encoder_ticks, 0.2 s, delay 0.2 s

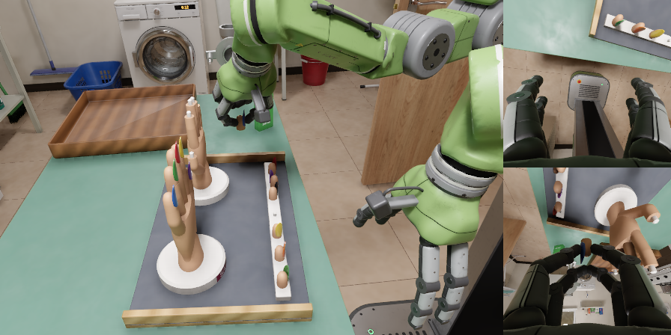R joints -24 -5 81 38 27 -155 58, 528 -149 1057, 15 -55 -82, 97 26 0, 10, tips 18 -14 146, 18 12 146, -18 5 145, -18 -5 145. L joints -1 -56 74 104 123 152 -141, 339 167 987, 14 -10 -99, 14 -98 12, 126, tips 18 74 147, 18 -74 147, -18 -74 147, -18 74 147. Torso joints 757. Base. Camera 543 454 1366, -5 -81 -59, -100 8 -3
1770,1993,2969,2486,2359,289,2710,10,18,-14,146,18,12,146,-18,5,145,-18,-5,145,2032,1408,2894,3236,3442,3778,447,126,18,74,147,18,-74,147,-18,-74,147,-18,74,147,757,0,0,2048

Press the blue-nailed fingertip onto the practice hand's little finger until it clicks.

1861,2117,2897,2517,2315,335,2507,0,18,9,133,18,-22,125,-18,-25,125,-18,25,125,2032,1408,2894,3237,3442,3778,447,126,18,74,147,18,-74,147,-18,-74,147,-18,74,147,757,0,0,2048
